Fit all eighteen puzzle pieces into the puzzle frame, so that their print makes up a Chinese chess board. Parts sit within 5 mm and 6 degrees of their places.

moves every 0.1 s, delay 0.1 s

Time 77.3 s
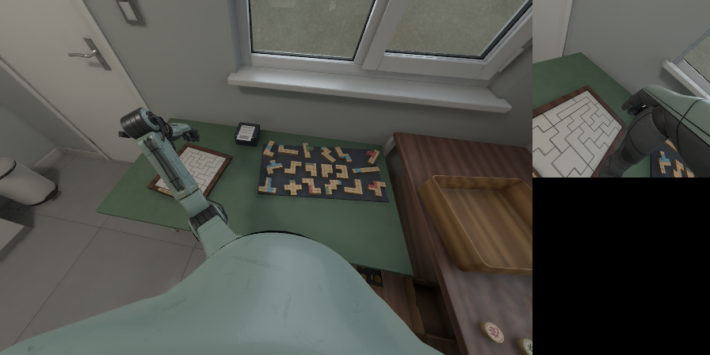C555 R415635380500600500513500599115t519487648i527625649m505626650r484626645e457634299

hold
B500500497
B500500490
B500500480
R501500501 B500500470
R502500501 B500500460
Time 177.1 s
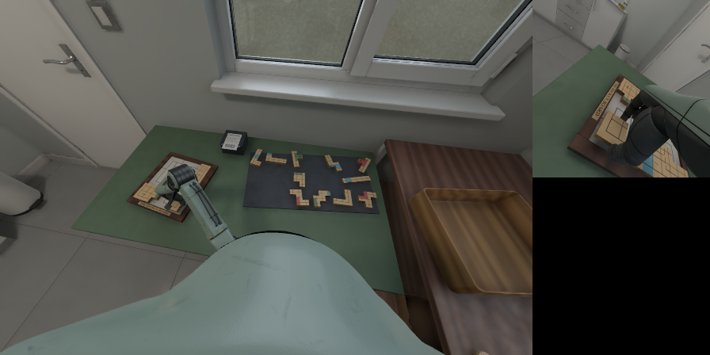C555 R400679343500600500407500536032t518521649i519591650m508554576r487551568e479656275

hold
R500500500
hold
R500502500499500500500
R500503499
R500503499499501500500
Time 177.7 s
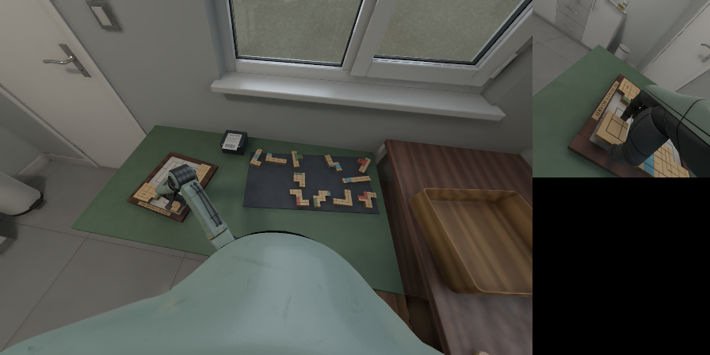C555 R400679343499600499407500536032t518521649i519591650m508554576r487551568e479656275

R500504499
R500504500
R500504500
R500505501500499500500
R500505501
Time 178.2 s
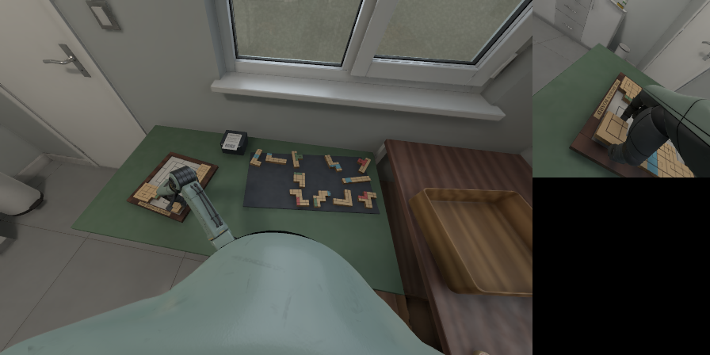C555 R400682342499600499407500536032t518521649i519591650m508554576r487551568e480656274

R500504501500499500500
R500504500
R500503500
R501502499t503523496
hold
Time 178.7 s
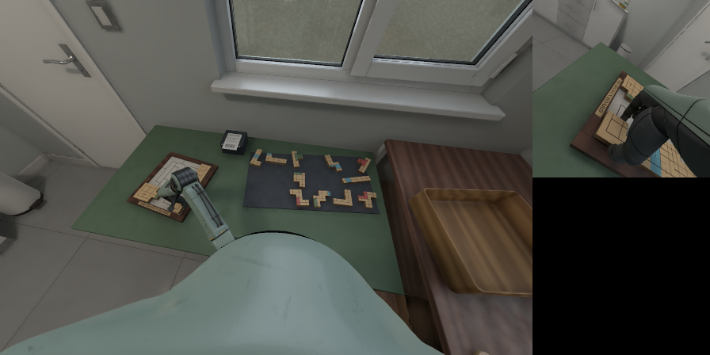C555 R400684343500600499406500535032t518521649i519591650m508554576r487551568e480656274

hold
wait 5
Rt501512498i502488498
Rt500501500i500499500
Rt500499500i500501500
hold
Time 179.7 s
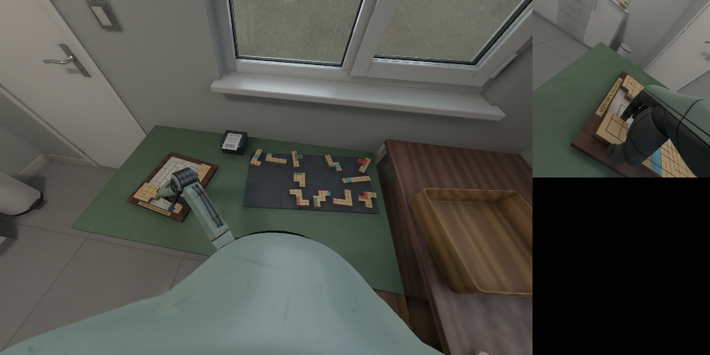C555 R400684342500600499406500535034t519520649i519591650m508554576r487551568e480656274

Rt500499500i500501500
hold
Rt500495500i500504500m500500501r500500501
Rt500495500i500505500m500499506r500498505
Ri501503500m500500507r500499506
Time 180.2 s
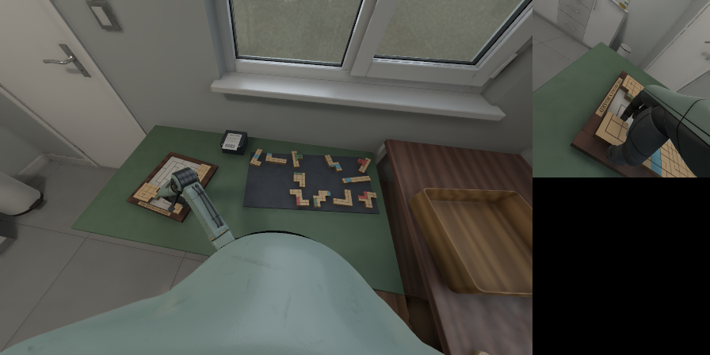C555 R400684342500600499406500535037t519518649i519594650m508554576r487552568e480656274

Rt501499500m500500507r500499506
Rt500501500m500500507r500499506
Rt500501500m500499506r500499506
Rr500499504
hold
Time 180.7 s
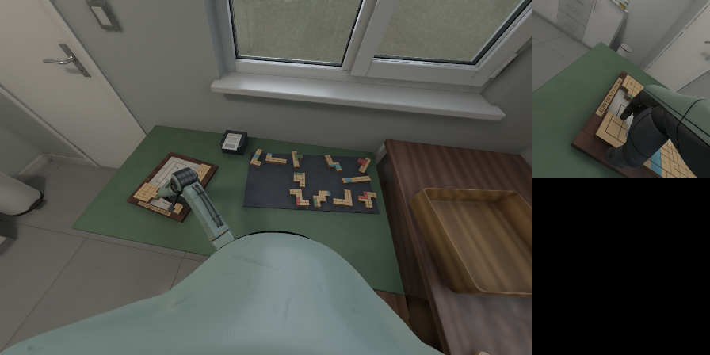C555 R400684342500600499406500535041t519515649i520597650m508553588r487549577e480656274

R501498500m500500501
R501493500r500500501
R500488500
R500483500
R502483501500501500500
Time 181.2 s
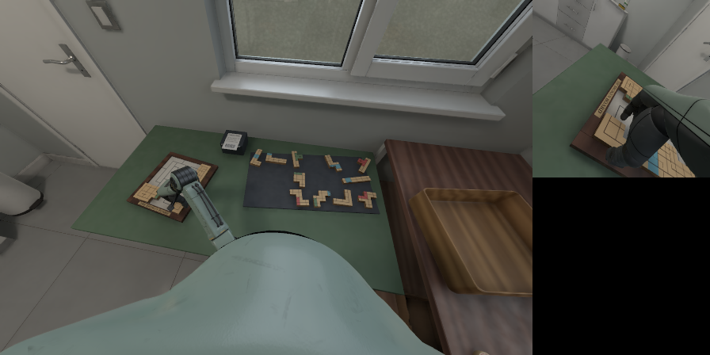C555 R400680342499600499406500535041t519515649i520597650m508552590r487549580e479656275

R507487502500504500500
R516492503500509500500
R526497506500515499500
R536499509500520499500
R545500511500525500500
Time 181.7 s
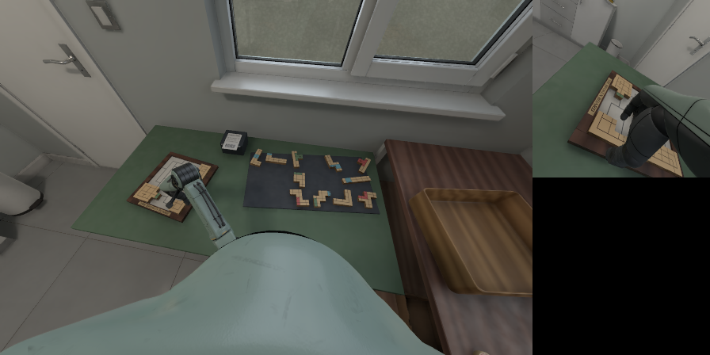C555 R409675345500600499414500551041t519515649i520597650m508552590r487549580e484658272

R549500512500528500500
R551500512500529499500
R551500513500529499500
R551501513500529499500
R551501513500530499500
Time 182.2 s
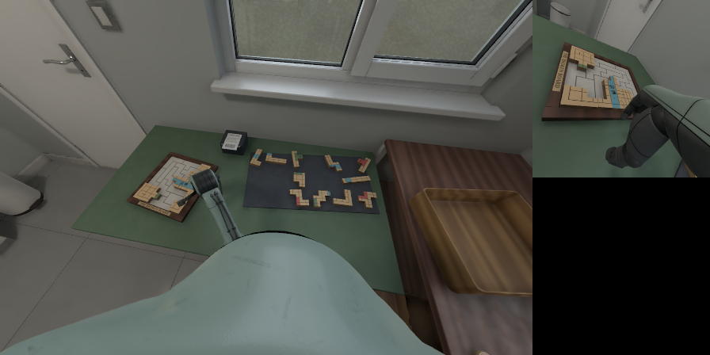C555 R433675351498600499447500585041t519515649i520597650m508552590r487549580e492661264

R551500513500530499500
R551500513500529499500
R551501513500529498500
R551500513500530498500
R551500513500530498500
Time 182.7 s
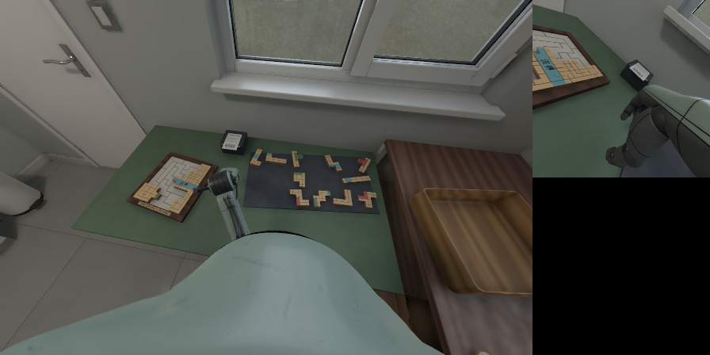C555 R461675358498600500501500600041t519515649i520597650m508552590r487549580e496662260

R551500513500529499500
R551500513500529499500
R552500513500530498500
R551500513500530498500
R551501513500530499500
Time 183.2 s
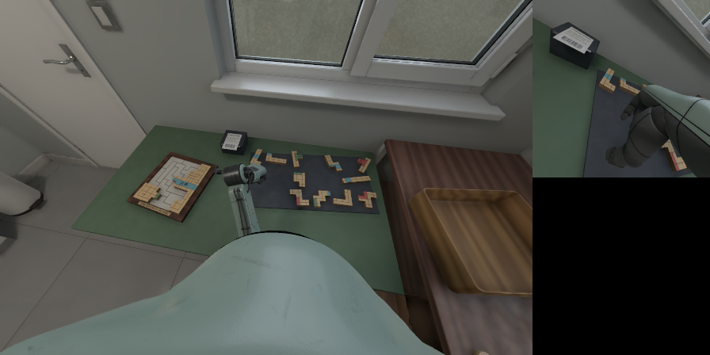C555 R490675365498600500554501584041t519515649i520597650m508552590r487549580e498661265

R551500514500529499500
R551500514499529498500
R551501514499530498500
R551503513500530499500
R551505513500529499500
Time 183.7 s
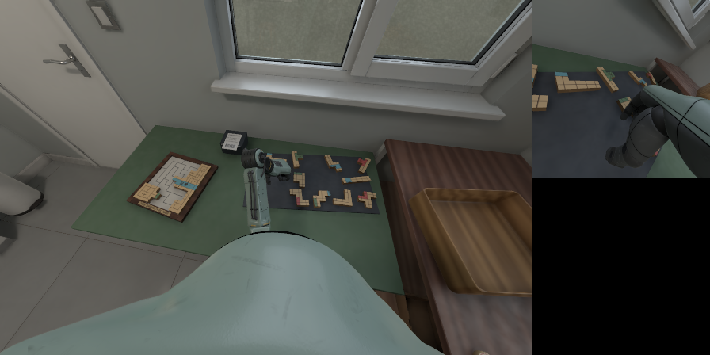C555 R521676373499600500593501537041t519515649i520597650m508552590r487549580e501656282

R548506512500527499500
R543507511500524499500
R533507509500519499500
R522506507500513499500
R512505504500507499500
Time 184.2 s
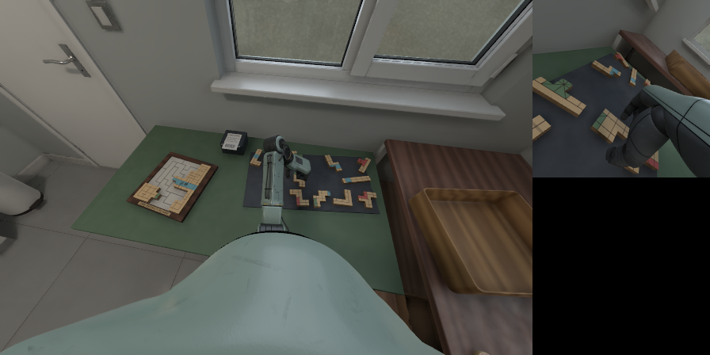C555 R542679378499600500600501496041t519515649i520597650m508552590r487549580e507651294

R505503501500503500500
R501502500
hold
hold
hold
R499503500
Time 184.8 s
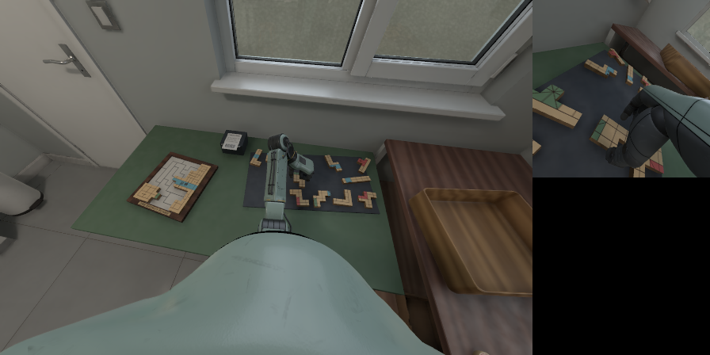C555 R545681379500600500599500489041t519515649i520597650m508552590r487549580e508649296

R499507501
R500510501
R500511500
R500510499
R500506500
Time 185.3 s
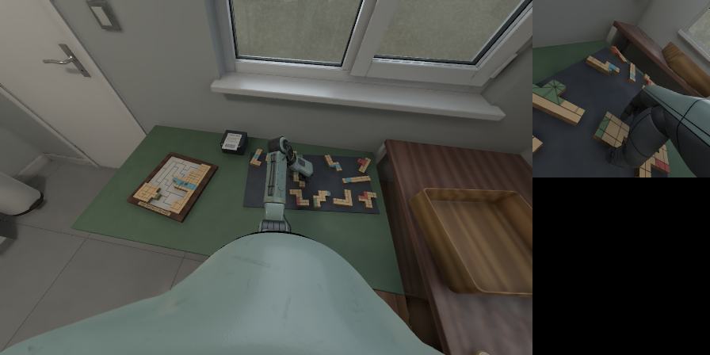C555 R545685379500600500599500489041t519515649i520597650m508552590r487549580e508650295

hold
hold
R500500499
hold
R500500500t500502500i500498500
Rt500505500i500495500
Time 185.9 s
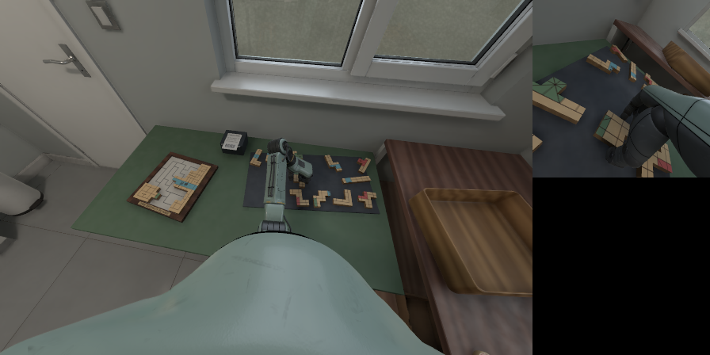C555 R545686379500600500599500489041t519515649i520597650m508552590r487549580e508650295

hold
Rt500504500i500495500
Rt500504500i500495500
Ri500496500
Rt501512498i501489498m500500497r500500497
Rt502520496i502481496m500500496r500500496
Rt502522496i503479496
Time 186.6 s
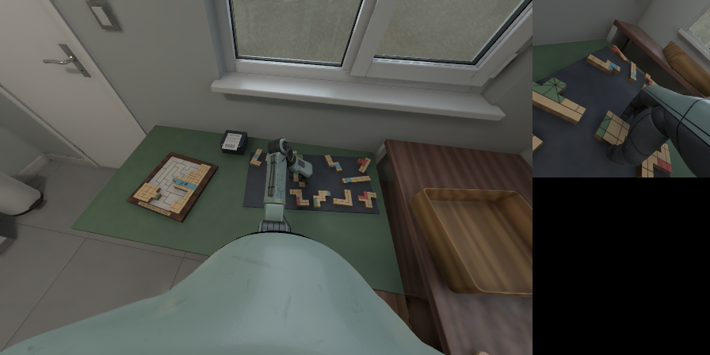C555 R545686379500600500599500489033t519520649i520591650m508552589r487549579e508650295

Rt502523496i503478496m500500496r500500497
Rm500500496r500500497
Rm500500496r500500497
Rm500500496r500500497
R500499500m500500496r500501497
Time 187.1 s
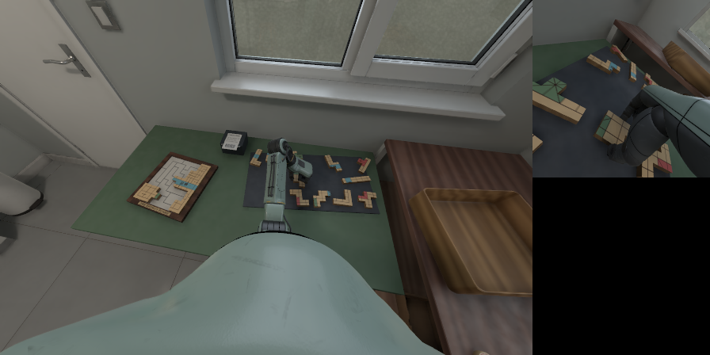C555 R545686379500600500599500489032t519521649i520591650m508553582r487549573e508650295

R500495500
R500489500m500500497r500501497
R500481500
R498477500500499500500m500501498r500501497
R492480500500498500500
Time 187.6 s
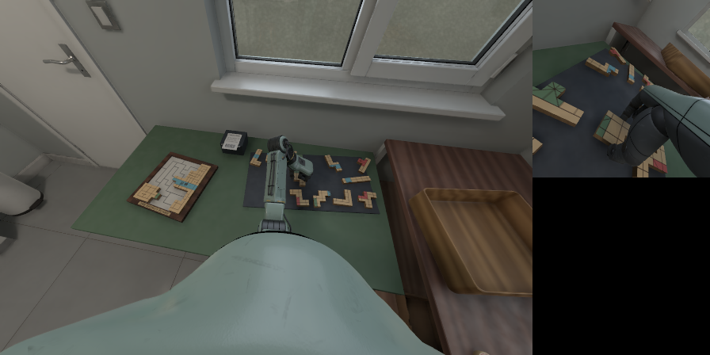C555 R545680379500600500599500489032t519521649i520591650m508553577r487550569e508649296

R484486500499496500500
R471493500500493500500
R459498500500490500500
R450500499500487499500
R445500498500486500500
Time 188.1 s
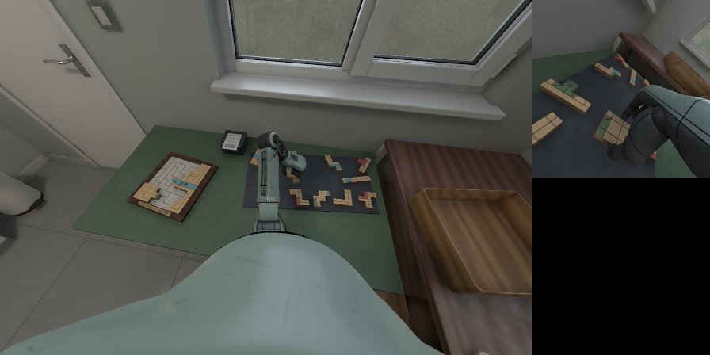C555 R532675379500600500600500500032t519521649i520591650m508554576r487551567e503650295

R443500497500486501500
R442500496500486501500
R442500495500486500500
R442500495499486500500
R442500494499485501500
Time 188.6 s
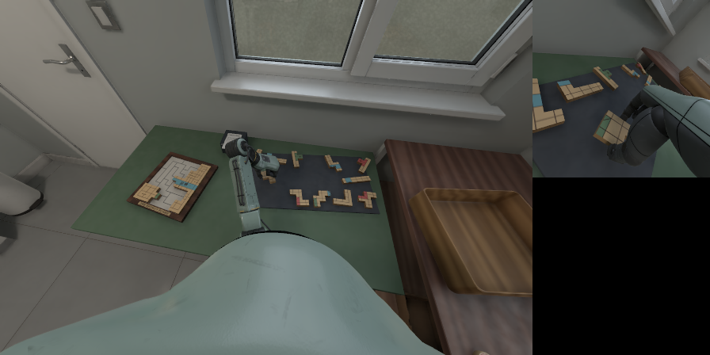C555 R501675377501600501596499526032t519521649i520591650m508554576r487551567e492653288

R442500493500485501500
R442500491500486501500
R441500490500486501500
R441500490500486501500
R442500489500486501500
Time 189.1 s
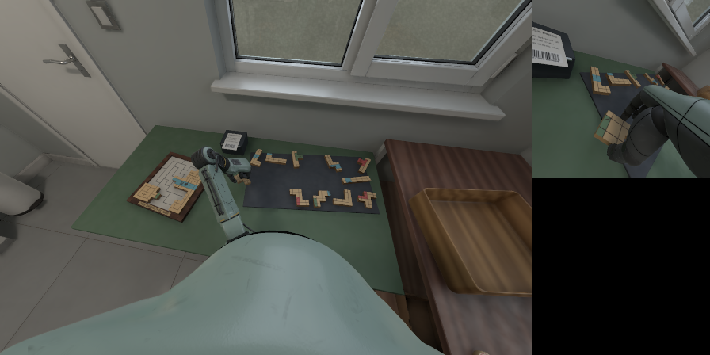C555 R469675373501600500585499552032t520521649i520591650m508554576r487551567e482653284

R442500488500485501500
R442500487500485501500
R443499486500486501500
R443499485500486501500
R443501484500486501500
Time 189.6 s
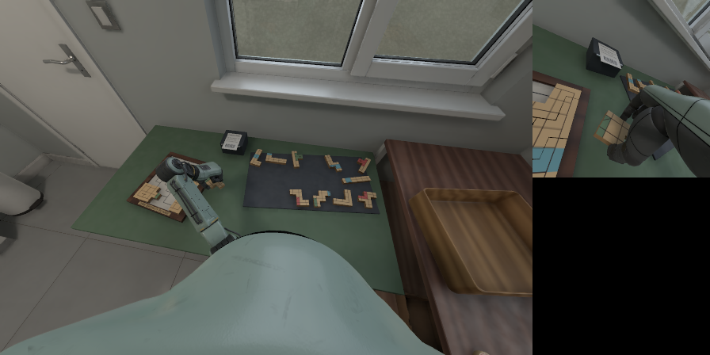C555 R436675366501600501568499573032t520521649i520591650m508554576r487551567e471651280

R444501483500486501500
R444502482500485501500
R446503482500486501500
R452504483500487501500
R459504485500489501500
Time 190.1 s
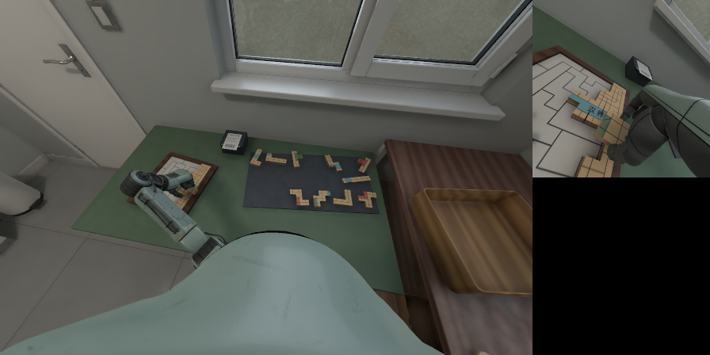C555 R405676356501600501546499589032t520521649i520591650m508554576r487551567e459647277

R471504489500492501500
R483504493500495501500
R492502497
R497501500
hold
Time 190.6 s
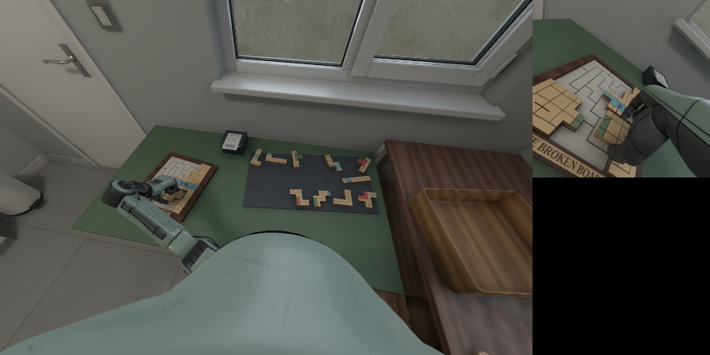C555 R391679350500600501534499594032t519521649i520591650m508554576r487551567e454645275

hold
R501499500
hold
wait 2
R500503500499500500500
R500507500499500501500
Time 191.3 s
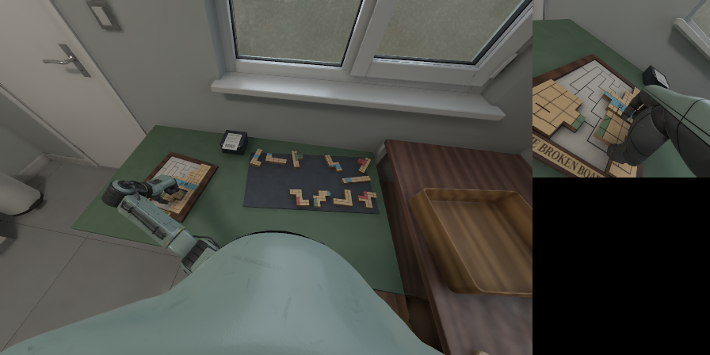C555 R391679351500600501534499594032t519521649i520591650m508554576r487551567e454645275

R500507500
R500505500
R500505499
R500506499
R500506500
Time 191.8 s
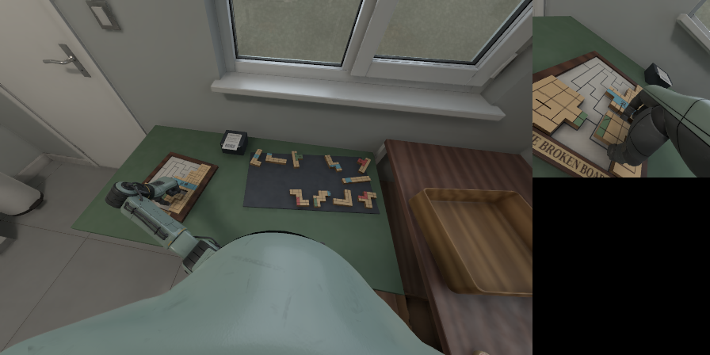C555 R391682350499600500534500594032t519521649i520591650m508554576r487551567e455646275

R501505500
R501504499500501500500
R500504499
hold
hold
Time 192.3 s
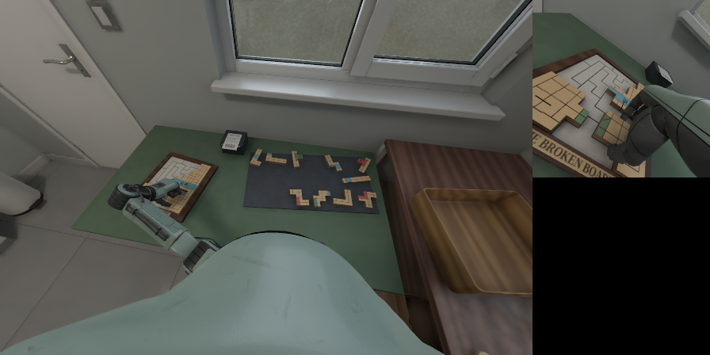C555 R391685350499600500535500594032t519521649i520591650m508554576r487551567e455646275

hold
Rt501511499i501489499
Rt501500500i500499500
Rt500499500i500501500
hold
Rt499500500i500501500
Rt499499500
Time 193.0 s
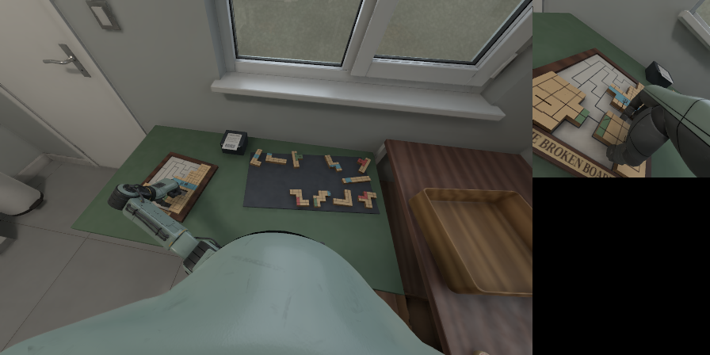C555 R391685350499600500535500594035t520519649i520593650m508554576r487551567e455646274

Rt500495500i500504500m500500501r500500501
Ri500505500m500499506r500498506
Rt500497500i500503500m500500507r500497507
Rm500500507r500498508
Rt500501500m500500507r500500506
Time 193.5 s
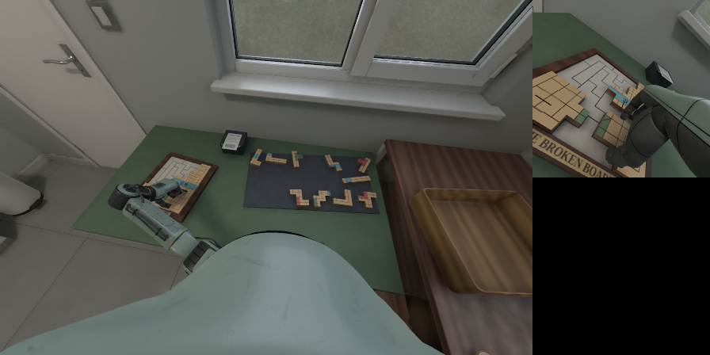C555 R391685350499600500535500594042t519514649i520597650m508553581r487549572e455646274

Rm500499506r500500505
hold
Rm500500502
R500498500
R500493500
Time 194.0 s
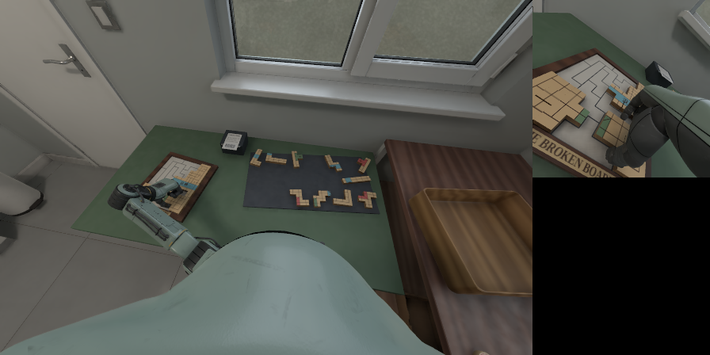C555 R391685350499600500535500594041t519515649i520597650m508552589r487548579e455646274

R501487500
R501481500
R504481501
R510485503
R520491505500499500500
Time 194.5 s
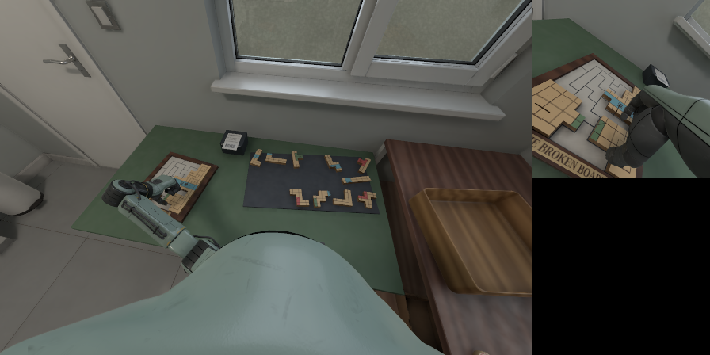C555 R392678350499600500535500594041t519515649i520597650m508553589r487548579e455646275

R533496508500497500500
R545500511500497499500
R553500513500496499500
R557500513500496500500
R559500514500496500500
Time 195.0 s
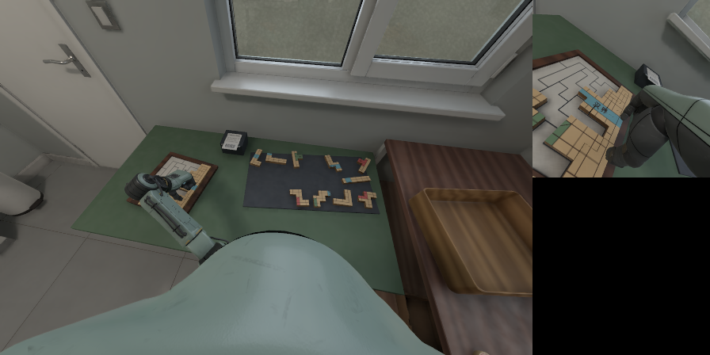C555 R411675355499600500530500595041t519515649i520597650m508553589r487548579e467652274

R559500514500496500500
R558500514500496499500
R558500514500496499500
R559500514500497499500
R559500514500497499500
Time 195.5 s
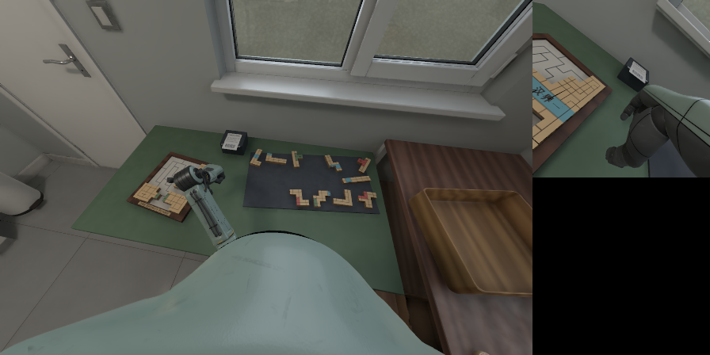C555 R447675364499600500521500598041t519515649i520597650m508553589r487548579e488659270

R558500513500496500500
R558500514501496500500
R559501514501496499500
R559500514500496499500
R558500514500496499500
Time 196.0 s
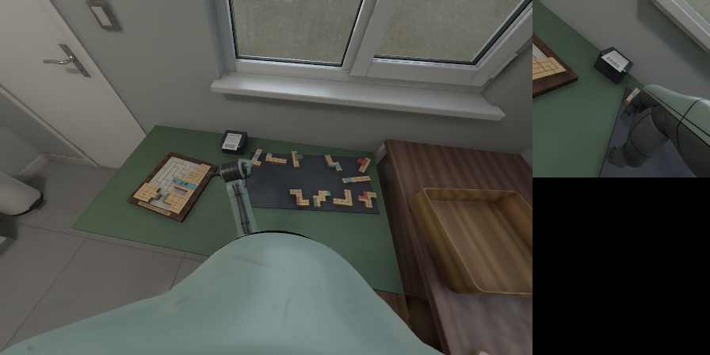C555 R476675371499600500514500599041t519515649i520597650m508553589r487548579e497661268

R558500514500497499500
R558500514500497500500
R558499514501496500500
R559500513501496499500
R559500513500496499500
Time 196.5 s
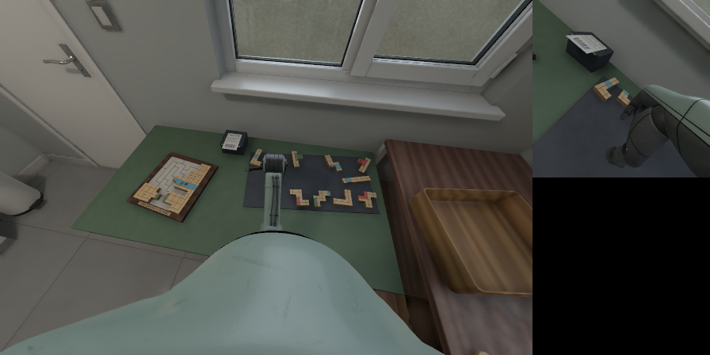C555 R509675379499600500506500600041t519515649i520597650m508553589r487548579e506659273

R558500514500496499500
R558499514501496499500
R559499514501497499500
R558500514500497500500
R558500514500496500500
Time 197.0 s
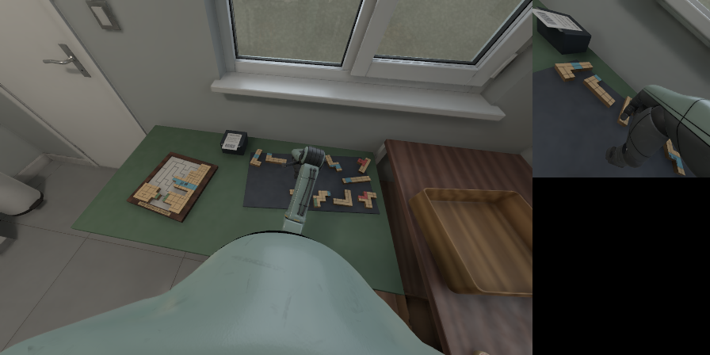C555 R541675386500600500499500600041t519515649i520597650m508553589r487548579e519655283

R559500514500496499500
R558501514501496499500
R557502513501496499500
R555504513501497499500
R551505512500497499500
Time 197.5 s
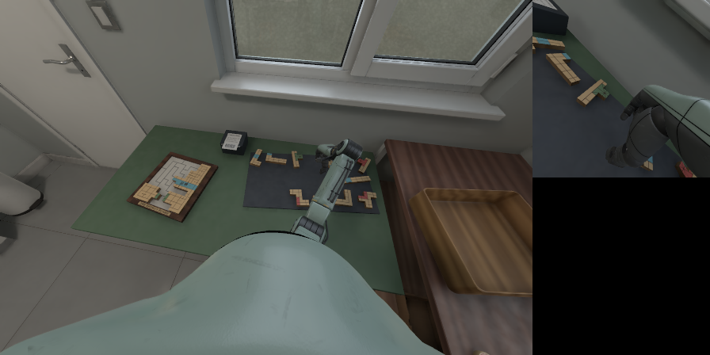C555 R574676394500600500490500600041t519515649i520597650m508553589r487548579e537643295

R545506511500497499500
R538506509501498499500
R527506507501499499500
R516505504501499499500
R506504502
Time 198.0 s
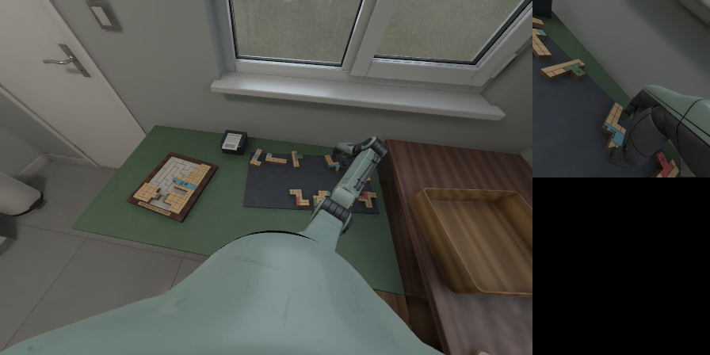C555 R598679399500600500485500599041t519515649i520597650m508553589r487548579e553627304

R501503501
hold
R500500500500500500500
R500500500
hold
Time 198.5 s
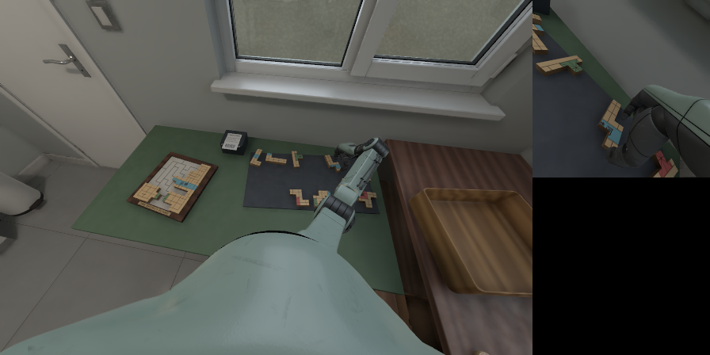C555 R599680400500600500485500599041t519515649i520597650m508553589r487548579e554627304

hold
hold
R499500501
hold
hold
R500503500
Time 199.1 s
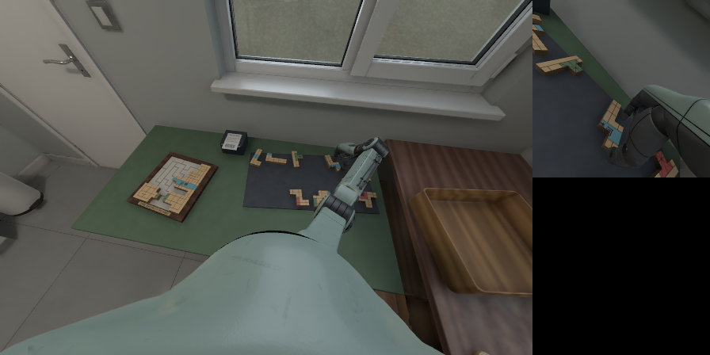C555 R599681400500600500485500599041t519515649i520597650m508553589r487548579e554627304

R500507500
R500510500
R500511499
R500509500
R500506500
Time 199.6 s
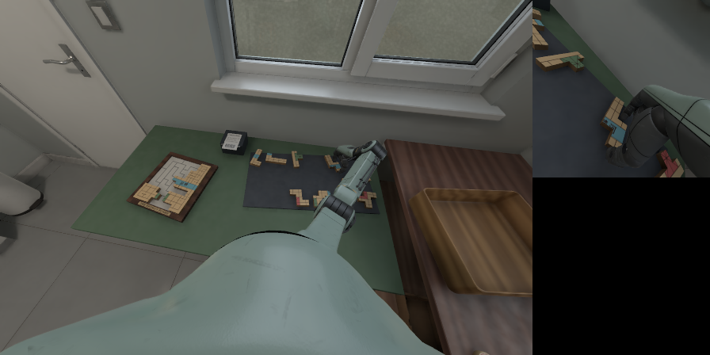C555 R599686400500600500485500599041t519515649i520597650m508553589r487548579e554627304

R500502500
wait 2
Rt500502500i500498500
Rt500505500i500495500
hold
Rt500504500i500495500
